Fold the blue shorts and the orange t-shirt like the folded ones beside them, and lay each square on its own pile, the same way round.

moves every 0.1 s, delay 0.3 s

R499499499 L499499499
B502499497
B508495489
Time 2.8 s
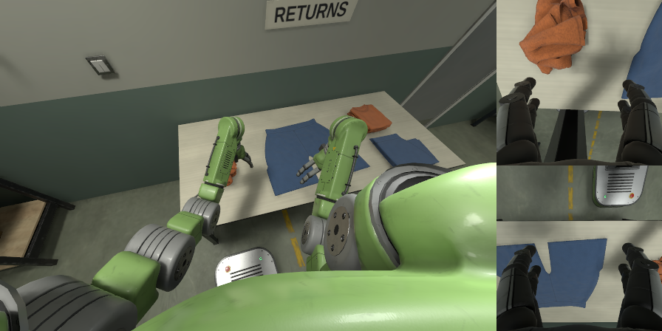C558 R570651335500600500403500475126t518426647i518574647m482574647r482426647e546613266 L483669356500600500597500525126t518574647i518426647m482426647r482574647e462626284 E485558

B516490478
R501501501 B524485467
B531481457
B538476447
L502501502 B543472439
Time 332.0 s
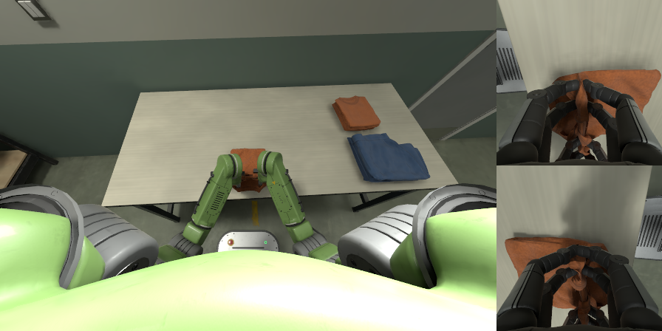C563 R517684329500598519500519402000t518493644i518502640m482510644r482491644e546641249 L483684326500598519500481598000t518510644i518494642m482492643r482509644e449641248 E500563

hold
hold
hold
hold
hold
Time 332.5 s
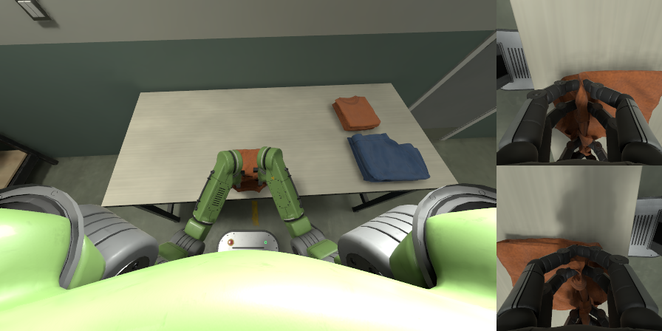C563 R517684328500599515500515401000t518493644i518502640m482510644r482491644e546641250 L483684325500599515500485599000t518510644i518494642m482492643r482509644e450641248 E500563

R501500499499500500500t500523486i500473482m500464476r500536476 L500500499499500500500
Rt500521488i500476486m500467480r500533480 L500500499498500501500t500475485i500532479m500535476r500464475
R500500500498499499500t500514492i500484492m500475486r500525486 L499500499t500481490i500524487m500527485r500472484
Rt500502499i500500501m500491497r500508497 L499500499499500500500t500496498i500505499m500507497r500492497
R500499500498500500500t500489502i500516505m500507501r500492501 L500500499498500500500t500508502i500489504m500491502r500508502
R501499499498500500500t500492502i500514505m500506501r500493502 L500500499498500500500t500508502i500488504m500490503r500509502
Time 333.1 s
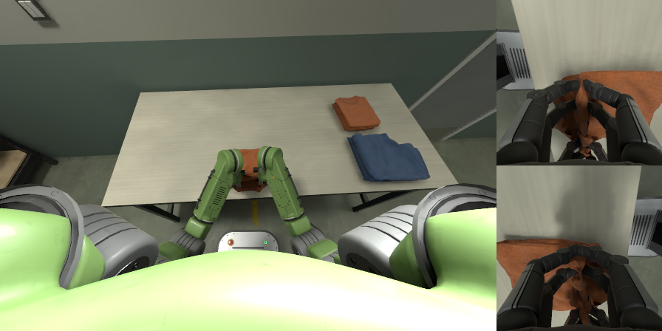C563 R517684328500599514500514401000t518493644i518502641m482510645r482491644e546641250 L483684325500599513500487599000t518510644i518494642m482492643r482509644e450641249 E500563

R501500499498500500500t500488502i500517504m500512501r500487502 L500500499498500500500t500514502i500481504m500483503r500516502
R500500499t500492501i500511502m500510501r500488501 Lt500508501i500488502m500489502r500511502
Rm500507501r500493501 Li500494501m500494501r500506501
Rm500502500r500498500 Li500499500m500499500r500501500
Rt500499500 Lt500499500
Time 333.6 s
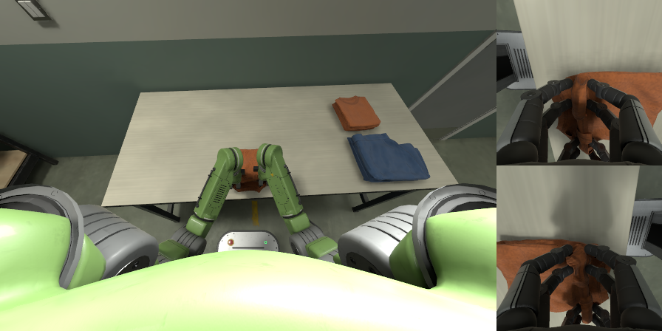C563 R517684328500599510500510401023t518480647i518519646m482521646r482479647e545641252 L483684324500600510500490600030t518523647i518478647m482478647r482522646e451640251 E500563

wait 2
R501500492499500500500 L500499493499500500500
R501500485498500500500 L499500486498500500500
R501500482498500500500 L499500483
R502500483498500500500 L500500484498500500500
R502500484498500500500 L500499486498500500500
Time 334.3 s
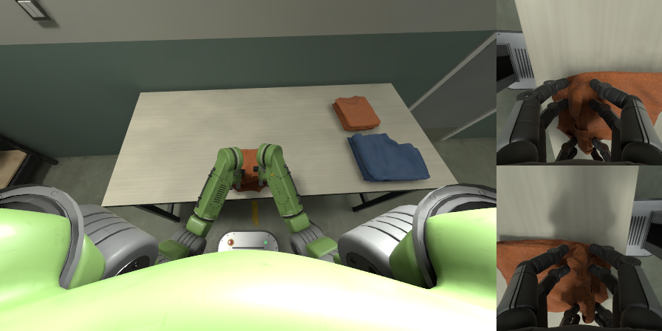C563 R517684326500600509500509400029t518477647i518522647m482523646r482477647e545641250 L483684323500600509500491600030t518523647i518476647m482476647r482523647e450640249 E500563

R501499487498500500500 L500500487498500500500
R500499489498500500500 L500500488
R500498490t500499500i500501500m500501500r500499500 L500498490499500500500t500501500r500501500
R500493490 L500493490499500500500
R500488491t500498500i500502500m500502500 L500487491t500502500i500499500m500499500
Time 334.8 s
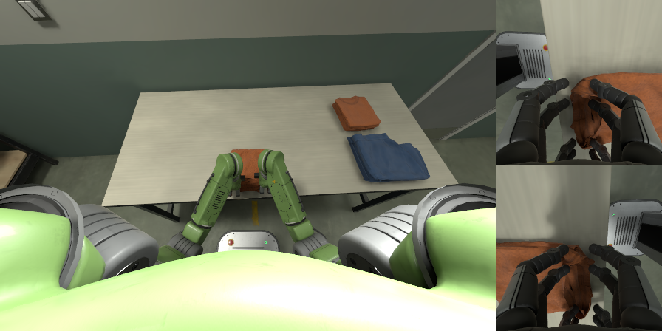C563 R518684318500600506500506400029t518477647i518522647m482523646r482477647e547641246 L482684315500600506500494600030t518523647i518476647m482476647r482523647e448640245 E500563

R500485494t500499500m500501500r500499500 L500485495
R500486497501500500500t500499500i500502500m500501500r500499500 L500486498501500500500i500498500m500498500r500501500
R500486501502500500500t500499500m500501500r500499500 L500487501502500500500t500501500
R500487504502500500500t500498500i500502500m500502500r500498500 L500487503503500500500t500501500r500502500
R500487507502500500500i500501500 L500487507t500501500
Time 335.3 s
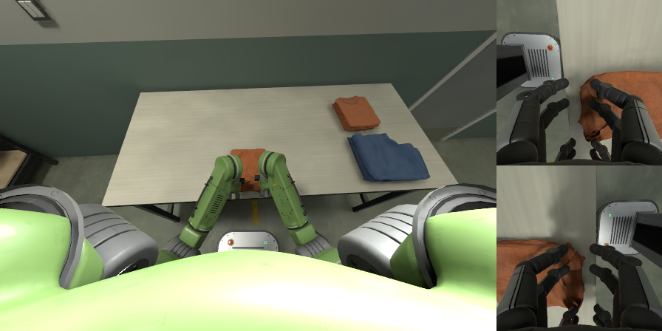C563 R518679315500600505500505400033t518476647i518524647m482524647r482476647e548640245 L482679312500600505500495600033t518525647i518476647m482476647r482524647e447639244 E500563

R499488508502500500500 L501487508502500500500
R500492505 L500492506
L500497502
hold
hold
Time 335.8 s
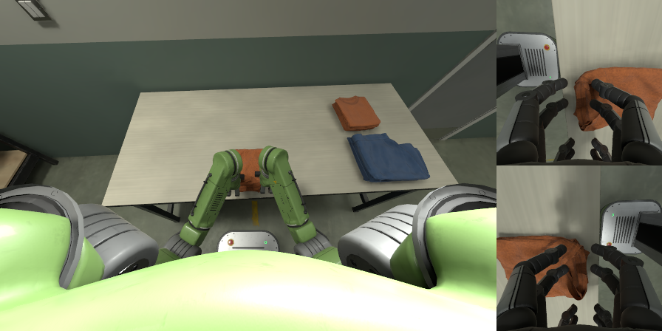C563 R517673318500600509500509400036t518474647i518526647m482526647r482474647e547638247 L482673315500600509500491600035t518526647i518474647m482475647r482526647e448638246 E500563

R507497512499500500500t500499500i500501500m500501500r500499500 L507500509503500500500
R514494525498500500500t500498500i500503500m500502500r500498500 L514500521505500500500
R517494531497501500500 L517501525506500500500
R517496531497501500500t500498500m500502500r500498500 L517501525506500500500
R516496530497500500500t500498500i500502500m500502500r500498500e496489529 L517501523506500500500
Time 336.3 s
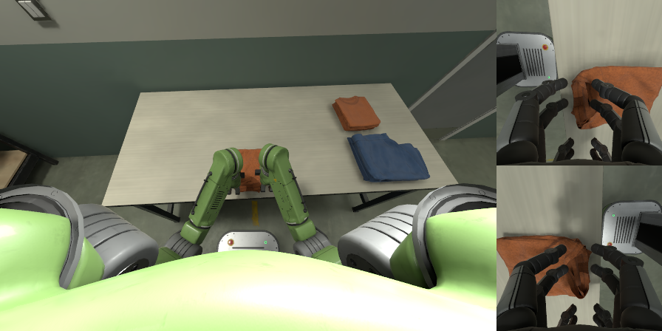C563 R520672322500600508500508400037t518473647i518526647m482527647r482473647e546637252 L484673318500599512500488599035t518526647i518474647m482474647r482526647e450638250 E500563

R515497529497500500500t500498500i500502500m500502500r500498500 L516501521506500500500
R515497529498500500500t500498500i500502500m500502500r500497500 L515502519506500499500
R515499530499500499500t500498500i500502500m500502500 L515504519505500499500
R515500532t500498500i500502500m500503500r500497500 L516507520
R514502532500500500500t500498500i500502500e501491527 L515512519
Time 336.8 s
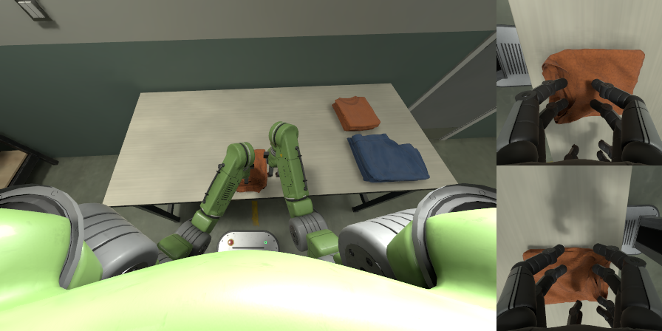C563 R528671337500600501499501400044t518470647i518530647m482529647r482471647e543633267 L493674331499598522500478598035t518526647i518474647m482474647r482526647e455639256 E500563

R510502529t500497500i500503500m500503500r500497500 L510518510
R505502523t500498500 L505521500e500506499
R501501512 L501514496
R499499503 L500504497
R499498499
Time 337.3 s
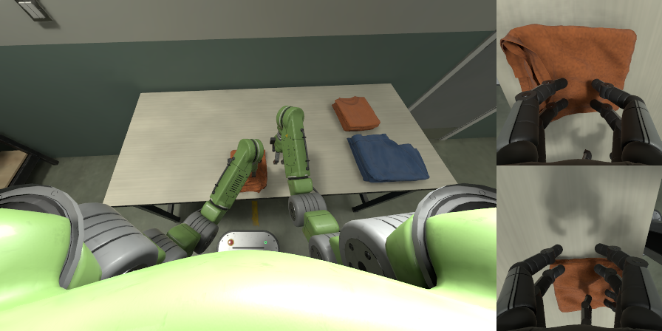C563 R535672354500600500500500400050t518467647i518533647m482533647r482467647e543629280 L500681339500597525500475597035t518526647i518474647m482474647r482526647e458640261 E500563

hold
L499500499
hold
hold
hold
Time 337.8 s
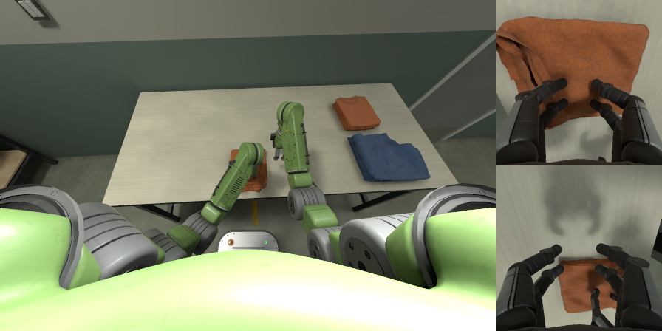C563 R535671356500600500500500400051t518466647i518534647m482533647r482466647e543629282 L501683339500597525500475597035t518526647i518474647m482474647r482526647e458640261 E500563

R499500499t500499500i500501500m500501500 L499499492
Rr500499500 L499500485
R500500499 L499501482
R500500499t500499500i500502500m500502500r500498500 L500501482
Rr500499500 L500502482499500500500
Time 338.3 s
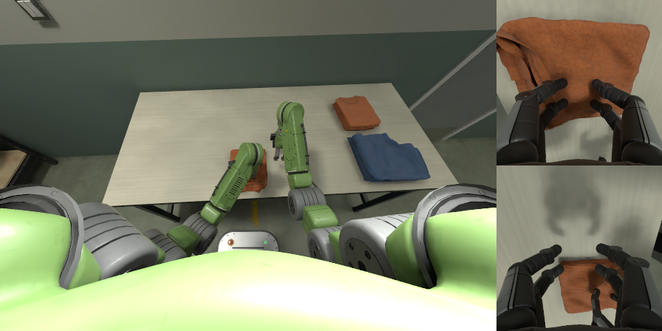C563 R535672356500600500500500400052t518466647i518534647m482534647r482466647e543629282 L500683337500597525500475597035t518526647i518474647m482474647r482526647e457640258 E500563

Rt500498500r500499500 L500503482
Rt500499500 L500503483
Rt500499500i500501500m500501500r500499500 L499503482
L499502481
Rt500499500i500501500m500501500r500498500 L500501480
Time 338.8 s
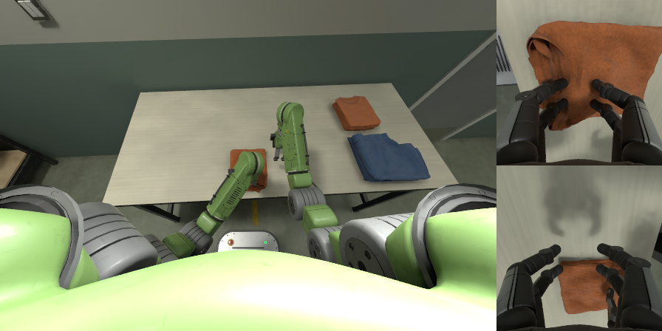C563 R535672356500600500500500400055t518464647i518536647m482535647r482465647e543629282 L500684328500597525500475597035t518526647i518474647m482475647r482526647e454641253 E500563

Rm500501500 L500501482
Rt500498500i500502500m500502500 L500500484
Rt500499500 L498495487
Rt500499500r500499500 L497489490i500499500m500499500
L495486494
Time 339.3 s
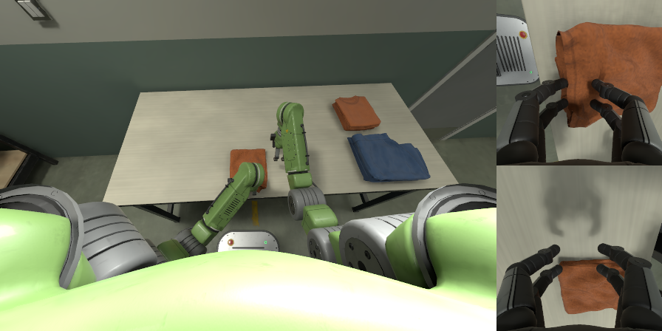C563 R535672356500600500500500400057t518463647i518536647m482536647r482463647e543629282 L500685319500597525500475597035t518526647i518474647m482475647r482526647e449641247 E500563

Rt500499500i500501500m500501500r500499500 L494484497499501500500t500501500r500501500
Rr500499500 L492485500497500501500
L492486503496500500500t500502500i500499500m500499500
L492487507496500500500t500501500
Rt500499500i500501500m500501500r500499500 L491487509496500500500t500501500i500498500m500498500r500501500
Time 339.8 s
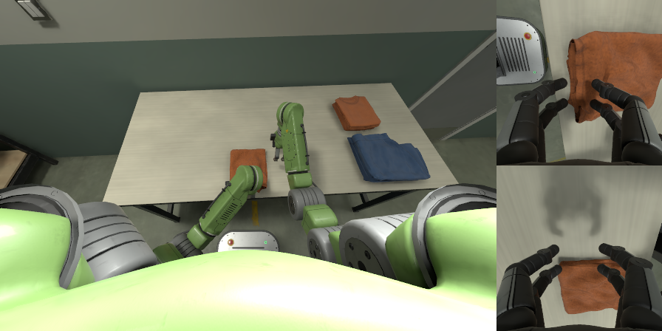C563 R535672356500600500500500400060t518462647i518538647m482538646r482462647e543629282 L498679315500597524501476597037t518526647i518474647m482474647r482526647e448640246 E500563

L491488511496500500500
L491489512496500501500
L494494508
L497498503
hold
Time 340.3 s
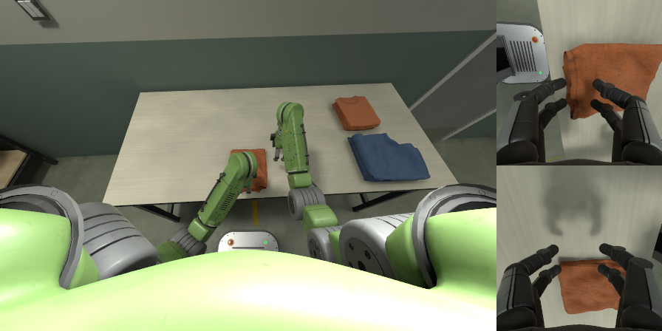C563 R535672356500600500500500400061t518461647i518539647m482539646r482462647e543629282 L493672320500599516500484599040t518528647i518472647m482472647r482527647e452638252 E500563

L500499499
hold
hold
R495500503t500501500i500499500 L493498514498500500500t500502500i500499500m500499500r500502500
R491501508m500499500r500501500 L487496529496500499500i500498500m500498500r500503500
R488502510t500505499i500493499m500493499r500507499 L485496536496500499500t500503500
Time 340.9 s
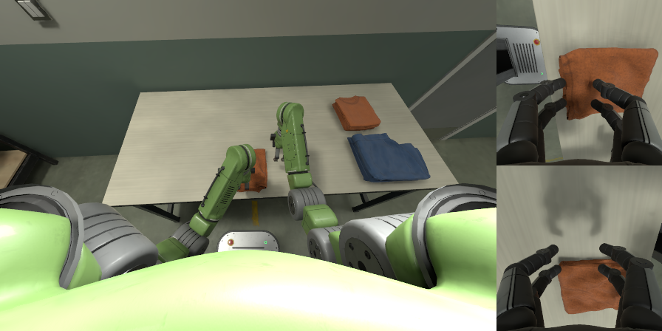C563 R535672356500600500500500400062t518461647i518539647m482539646r482462647e543629282 L492671321500599515501485599040t518528647i518472647m482472647r482528647e453638252 E500563

R487503510t500501500i500499500m500498500r500501500 L487497536496500500500i500498500m500498500r500502500
R487503508 L490498535496500500500t500502500i500498500m500498500r500502500
R486502507500500500500t500499500i500501500r500498500 L492499535497500500500t500502500i500498500m500498500r500502500
R485503507 L494501534497500500500t500502500i500497500m500497500r500502500
R485504507m500499500r500501500 L496503534t500502500r500502500
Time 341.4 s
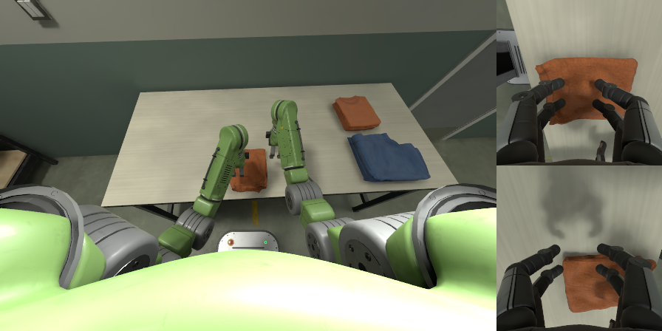C563 R529673361500600500500500400057t518463646i518536646m482536646r482464647e541627286 L486670339500600506501494600046t518531647i518469647m482469647r482531647e458633267 E500563

R484504506t500504500i500494500m500494500r500506500 L497507535499500500500t500502500r500502500
R482505506t500502500i500499500m500499500r500502500 L498511535499500500500t500502500i500498500m500498500r500503500
R481505506t500505500i500493499m500493499r500507499 L498513535499499500500
R482505505t500499500i500502500m500502500r500498500 L499513533499499500500
R489503502r500498500 L499508520
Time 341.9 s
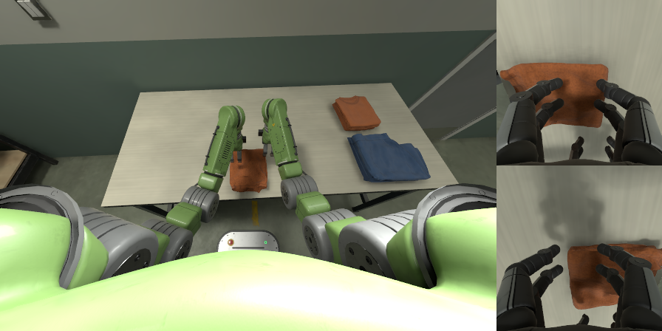C563 R521676365500600500500500400052t518466646i518533646m482533646r482467647e537626291 L484674358500600501501499600051t518534647i518467647m482467647r482533647e461628285 E500563

R496500500 L500503506
hold
hold
hold
hold
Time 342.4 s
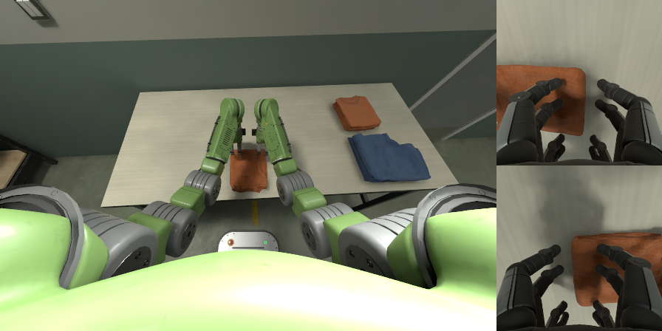C563 R516677366500600500500500400054t518465646i518535646m482535646r482466646e535625292 L483678367500600500500500600053t518534647i518466647m482466647r482535647e462625293 E500563

hold
hold
hold
hold
R499508497 L501508497500501499500
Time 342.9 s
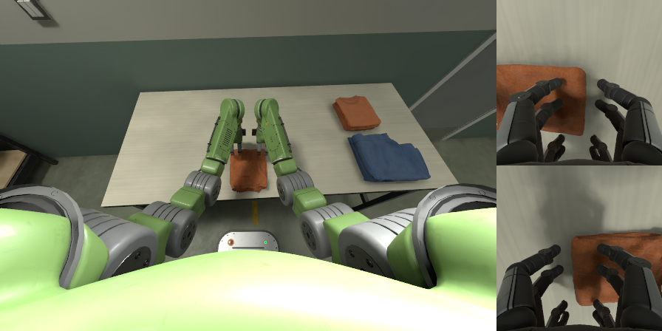C563 R516678367500600500500500400054t518465646i518535646m482535646r482465646e535625292 L484678367500600500500500600053t518534647i518466647m482466647r482535647e462625293 E500563

R497517496500499501500 L502517497500501498500
R496521496500499502500 L501521497
R496519497500500502500 L501519497500500498500
R498511498 L501512497
R499503499501500501500
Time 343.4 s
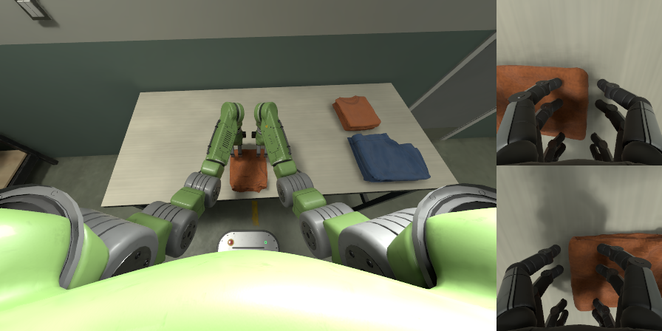C563 R515683366499600500501500400054t518465646i518535646m482535646r482465646e535627291 L484683366502600500501500600053t518534647i518466647m482466647r482535647e462626292 E500563

hold
hold
hold
hold
hold
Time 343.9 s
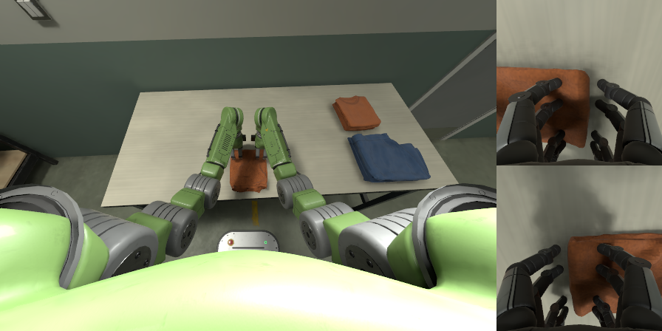C563 R514687366497600500500500400054t518465646i518535646m482535646r482465646e535627291 L484687366503600500501500600053t518534647i518466647m482466647r482535647e461627291 E500563

R500500499498500500500 L500500499499500500500
R500502499495500500500 L500502499496500500500
R500504499495500500500 L500503499495500500500
R500505499497500500500 L500504500497500500500
R500504499 L500504499
R500504498 L500503498
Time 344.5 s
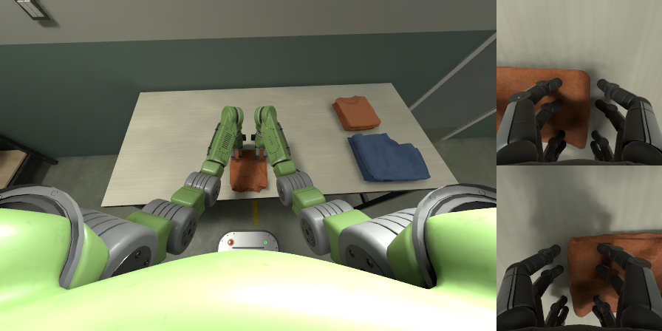C563 R514688366497600495500495400054t518465646i518535646m482535646r482465646e535626294 L484688366503600495501505600053t518534647i518466647m482466647r482535647e462626294 E500563

R500504498 L500502498i500499500
R500504498
R500504499 L500501499
R500504499 L500502499
Rm500501501 L500502499i500499499m500499499
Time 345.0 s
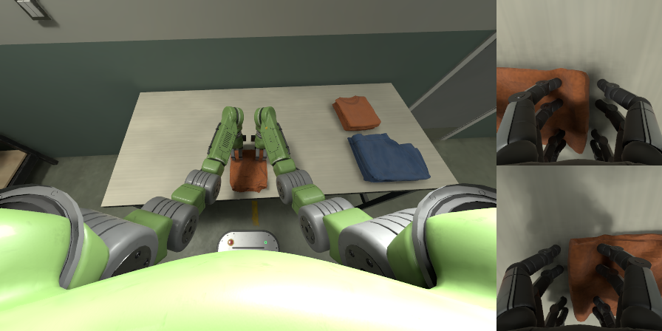C563 R514690366497600494500494400054t518465646i518535646m482534646r482465646e535625294 L485689366503600494501506600053t518534647i518465647m482466647r482535647e462625295 E500563

Ri500500501
L499502499
hold
L500501499i500500501
L500502499m500498501
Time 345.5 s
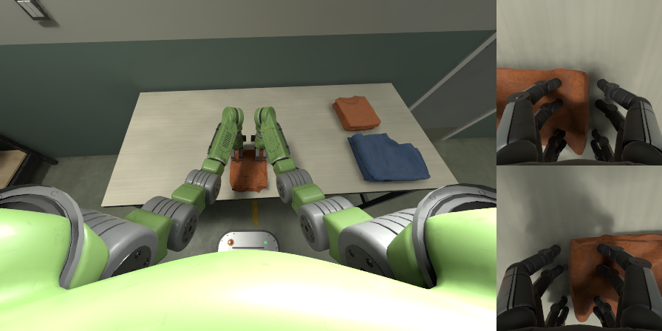C563 R514690366497600494500494400054t518465646i518535647m482535646r482465646e535625295 L484690366503600494501506600054t518534647i518465646m482466646r482535647e462626295 E500563

Rm500500501
L500502499
hold
R500503498 L500503499
R500503497t500504500i500496500m500496500r500504500 L499503498t500496500i500504501m500504501r500496500
R500503496 L499502497500500500500t500491498i500512498m500512498r500487497
R500503495t500504500i500495500m500495500r500505500 L500502496t500498500i500501500m500502500r500498500
R500502495t500504500i500495500m500496500r500505500 L500502496t500496500i500504500m500505500r500496500
R500502496t500509500i500491500m500491500r500509500 L500502496t500497501i500507501m500504501r500498501
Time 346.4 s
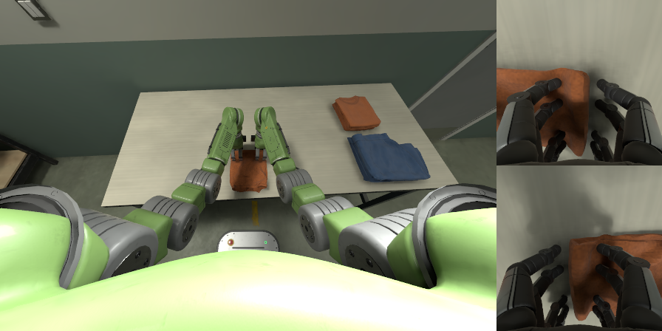C563 R514690366497600494500494400049t518467646i518533647m482533646r482468646e535625295 L485690366503600493501507600047t518531646i518467646m482468646r482531646e462625295 E500563

R500503496t500504500i500495500m500496501r500505500 L500502495i500508501
R500502495t500507500i500491500m500492501r500508500 L500502495t500492500i500510501m500508500r500491500
R501503495i500495500m500490500r500505500 L500502496t500495500i500509501m500509501r500491501
R501503495t500510500i500491500m500489500r500509500 L500503496t500491500i500511500m500511500r500489500
R500504496t500506500i500495500m500495500r500504500 L499503496t500497499i500505499m500505499r500496499
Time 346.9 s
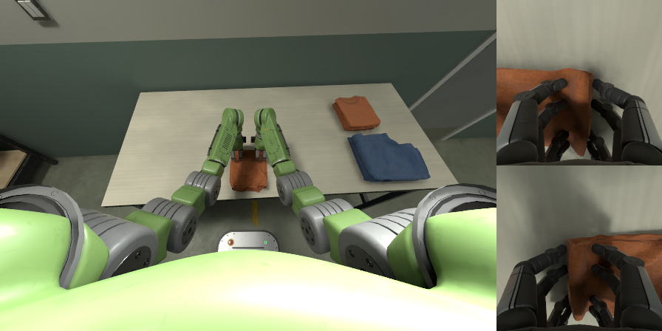C563 R514690364497600494500494400034t518475646i518525647m482526646r482476646e535627293 L485690364503600494501506600033t518525647i518476646m482476646r482525646e462626294 E500563

R500504496t500512495i500481493m500482493r500519493 L499503496t500483494i500523491m500522491r500478491
R501504496t500523488i500464481m500465482r500535481 L499503497t500472486i500538479m500537479r500464479
R501503497t500530483i500457472m500457473r500542472 L500502498t500469483i500541473m500540473r500460473
Rt500525486i500466477m500464476r500536476 L500502497i500535477m500537476r500464476
R500503498i500466478m500464477
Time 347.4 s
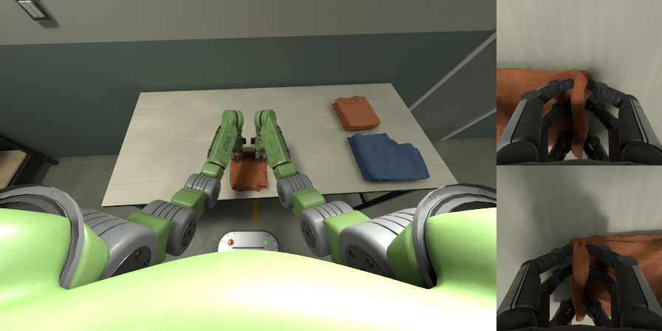C563 R514690362497600494500494400010t518487644i518513644m482513644r482488644e535627292 L484690362503600494501506600008t518512644i518489644m482488644r482511644e461627293 E500563

R501503498
hold
Lr500464476
hold
hold
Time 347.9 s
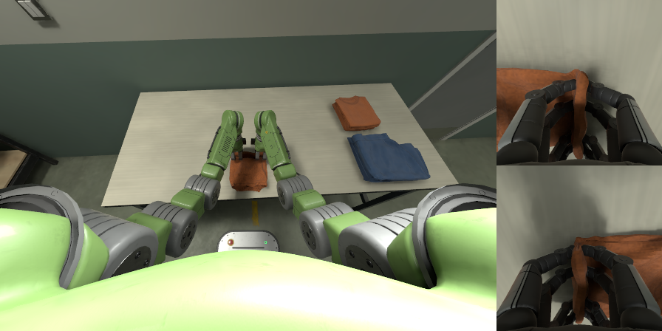C563 R514690362497600494500494400003t518490643i518509643m482510643r482491643e535628291 L485690362503600494501506600004t519511644i518491643m482490643r482510643e461628291 E500563

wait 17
R501501498 L500501498
R501496498e500492501 L500496498e500492501
R501488498i500465477e500483501 L500487499e500483501
R500479499e500477501 L500478499e500477501
R500472498r500536476e500477501 L500472499e500477501
R500471498e500477502 L500471498e500477502
R500475498t500525486e500477502 L500475499e501477502
